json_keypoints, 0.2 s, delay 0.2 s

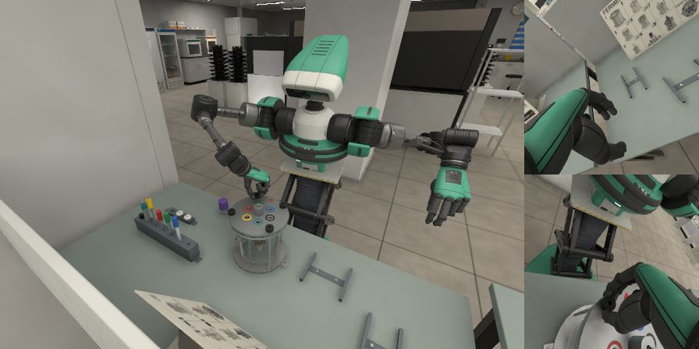R 397 -92 199, 1 0 -100, -84 54 -1, 16, tips 11 29 124, 24 60 125, 9 60 125, -10 40 62, -21 39 55. L 340 441 263, 0 -1 -100, -100 -1 0, 46, tips 15 -16 124, 24 -77 125, 6 -77 125, -10 -40 66, -22 -39 60. Base. Camera 1019 253 703, -76 -40 -51, -46 89 -1
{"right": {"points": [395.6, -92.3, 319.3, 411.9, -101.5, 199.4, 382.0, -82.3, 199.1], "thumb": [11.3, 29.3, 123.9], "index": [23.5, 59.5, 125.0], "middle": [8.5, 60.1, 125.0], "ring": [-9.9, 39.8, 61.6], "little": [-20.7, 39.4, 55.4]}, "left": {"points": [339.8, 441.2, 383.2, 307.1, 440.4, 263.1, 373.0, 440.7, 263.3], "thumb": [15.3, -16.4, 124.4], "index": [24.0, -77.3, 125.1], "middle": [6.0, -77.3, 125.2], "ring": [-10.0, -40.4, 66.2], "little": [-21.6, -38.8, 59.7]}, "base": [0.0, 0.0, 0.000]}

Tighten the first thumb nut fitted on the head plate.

{"right": {"points": [395.7, -92.1, 318.9, 405.0, -98.2, 199.0, 389.2, -85.5, 198.9], "thumb": [21.0, 62.2, 109.9], "index": [20.5, 43.8, 119.1], "middle": [5.7, 43.2, 117.1], "ring": [-9.9, 40.7, 57.7], "little": [-21.1, 40.4, 52.8]}, "left": {"points": [339.7, 441.3, 383.3, 307.1, 440.4, 263.3, 372.9, 440.8, 263.4], "thumb": [15.2, -16.6, 124.4], "index": [24.0, -76.8, 125.1], "ring": [-10.0, -40.5, 66.2], "little": [-21.4, -38.8, 59.7]}, "base": [0.2, 0.1, 0.000]}
